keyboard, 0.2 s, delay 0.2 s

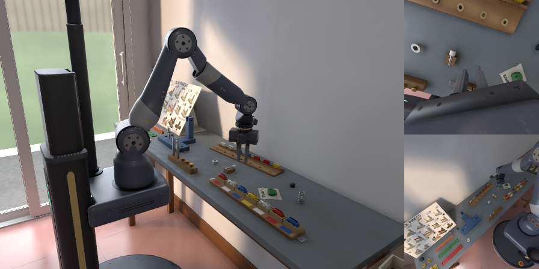R 170 488 1141, 0 100 0, 95 0 -31, 19. Base. Camera 570, 1 32 95, 100 -2 0

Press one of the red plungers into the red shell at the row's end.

> d25 f2 w44 q15
